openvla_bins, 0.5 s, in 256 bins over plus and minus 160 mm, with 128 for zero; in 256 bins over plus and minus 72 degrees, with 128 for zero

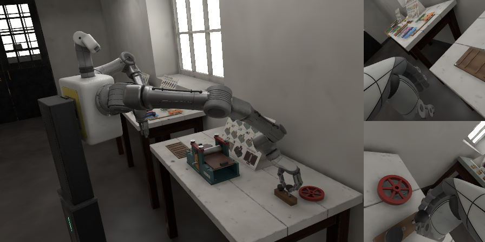R 476 288 1265, 11 95 31, 80 10 -59, 24, tips 15 30 134, 25 70 135, 7 71 135, -11 65 132. L -231 89 1870, 11 94 31, 13 30 -95, 38, tips 14 -24 134, 25 -78 136, 6 -78 136, -11 -78 131. Base. Camera 794, -11 -95 -31

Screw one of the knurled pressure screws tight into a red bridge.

60 72 171 126 108 121 21 129 133 126 128 126 127 128 126 128 128 128 128 128 128 128 128 128 128 93 128 128 128 128 128 128 128 128 128 128 128 128 128 128 128
